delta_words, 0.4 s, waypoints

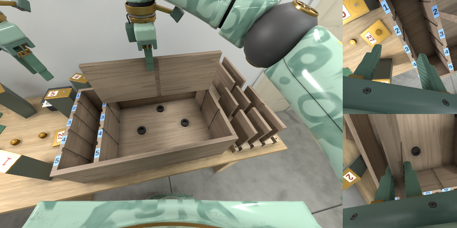R -68 229 358, 0 100 -1, 20 -1 -98, 15. L -378 217 302, 1 100 0, 88 -1 -47, 58. Base. Head 0 54. Camera 546, 0 81 58, 100 0 0

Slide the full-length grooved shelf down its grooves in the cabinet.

R right 1 down 124 away 2 tipaway 1 tipright 1 close 14 L right 0 B500500500
